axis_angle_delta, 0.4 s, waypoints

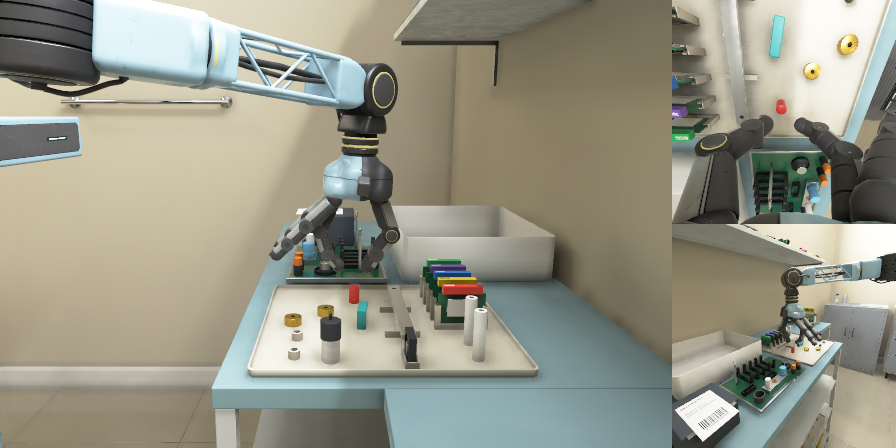R 752 43 77, -5 0 -100, -99 -12 5, 28, tips 0 -27 176, 30 125 157, 0 24 178, -30 124 157. Camera 830 -856 321, -12 97 -20, 99 12 0

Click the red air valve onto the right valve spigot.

position: 0.3 -0.6 -1.0; rotation: -0.71 -0.71 -0.02 0.3; thumb: 0.0 0.0 0.0; index: 0.0 0.0 0.0; ring: 0.0 0.0 0.0
